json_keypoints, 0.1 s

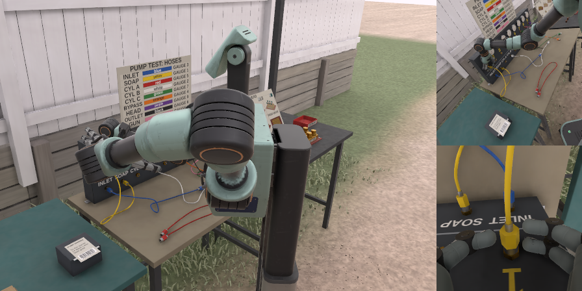R 601 -495 158, 16 -14 -98, 67 74 0, 28, tips 0 -23 129, 12 22 130, -12 22 131. L 353 99 553, 4 -94 -34, -91 11 -40, 126, tips 0 102 126, 12 -103 129, -12 -103 129. Base. Camera 101 979 981, 0 -91 -42, -100 -1 3
{"right": {"points": [582.3, -478.0, 275.4, 585.3, -512.6, 158.1, 617.2, -477.2, 158.1], "thumb": [0.0, -22.9, 129.5], "index": [11.5, 21.7, 130.4], "middle": [-11.5, 22.1, 130.8]}, "left": {"points": [348.5, 211.6, 594.0, 286.3, 107.0, 523.9, 419.3, 90.9, 582.2], "thumb": [0.0, 102.2, 125.6], "index": [11.5, -102.7, 128.6], "middle": [-11.5, -102.7, 128.6]}, "base": [0.0, 0.0, 0.000]}

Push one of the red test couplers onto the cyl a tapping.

{"right": {"points": [578.4, -474.7, 278.4, 581.2, -509.5, 161.1, 613.5, -473.7, 161.1], "thumb": [0.0, -23.3, 130.1], "index": [11.5, 21.4, 130.4], "middle": [-11.5, 22.1, 130.7]}, "left": {"points": [348.2, 211.6, 594.1, 286.0, 106.9, 524.1, 419.0, 90.8, 582.3], "thumb": [0.0, 101.9, 125.3], "index": [11.5, -102.6, 128.4], "middle": [-11.5, -102.6, 128.4]}}
